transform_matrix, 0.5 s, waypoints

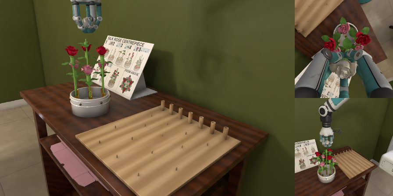R 546 325 344, 0 -1 -100, 2 100 -1, 8, tips 0 -12 145, 11 -4 145, 8 10 145, -7 10 145, -11 -4 145. Base. Camera 135 -471 418, 63 69 -37, 75 -66 3
matrix: -1.000 0.023 -0.001 0.546 0.023 1.000 -0.008 0.325 0.001 -0.008 -1.000 0.344; gripper: 0.008; thumb: 0.000 -0.012 0.145; index: 0.011 -0.004 0.145; middle: 0.008 0.010 0.145; ring: -0.007 0.010 0.145; little: -0.011 -0.004 0.145
base: 0.000 0.000 0.000

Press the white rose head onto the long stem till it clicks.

matrix: -1.000 0.025 -0.006 0.543 0.026 1.000 -0.003 0.338 0.006 -0.004 -1.000 0.334; gripper: 0.030; thumb: 0.000 0.015 0.123; index: -0.027 0.009 0.108; middle: -0.016 -0.020 0.111; ring: 0.016 -0.022 0.110; little: 0.025 0.008 0.111
